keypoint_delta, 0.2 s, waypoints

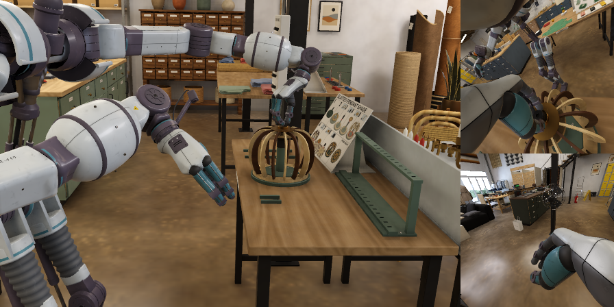R -11 374 951, 57 81 13, 23 0 -97, 15, tips 21 40 154, 33 75 155, 9 75 155. L 212 385 1746, 2 100 -3, 77 0 64, 20, tips 22 -36 153, 34 -76 155, 9 -76 154. Base. Camera 1437, 1 29 96, 100 -2 0

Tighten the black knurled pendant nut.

R500500499498500507501500498t500500500i500500500 L502499497489500485502500525t501488497i499507498m501504498 B500500500
